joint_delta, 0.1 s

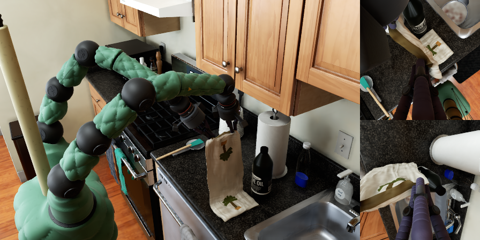R joints -3 34 4 72 -13 53 -114, 698 -177 335, 31 17 -93, 81 47 36, 6. L joints -38 34 12 88 -47 31 56, 595 -172 333, 54 -24 -81, -27 -96 10, 3. Torso joints 371. Camera -7 -1103 1027, 39 78 -49, 88 -48 -5

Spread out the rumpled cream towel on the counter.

R532490469463535558450501 L466530462445582530434497
